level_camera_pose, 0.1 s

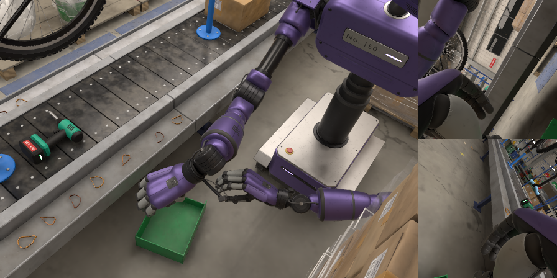R -71 1276 683, -18 96 20, -87 -7 -49, 42, tips 26 48 218, 37 116 219, 7 116 219, -22 117 213, -49 120 191. L 213 1391 839, -77 64 2, 55 68 -49, 56, tips 26 -41 218, 37 -123 220, 7 -123 219, -22 -124 213, -48 -128 191. Camera 1779, 8 77 63, 100 -10 0
R482819421482596520413493451042t500500500i500500500m500500500r500500500l500500500 L553848460423564502555568451056t500500500i500500500m500500500r500500500l500500500

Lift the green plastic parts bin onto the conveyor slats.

R482823421482596520413494451042t501500500m500499500 L553852460423563502555568451056i500500499m500500499
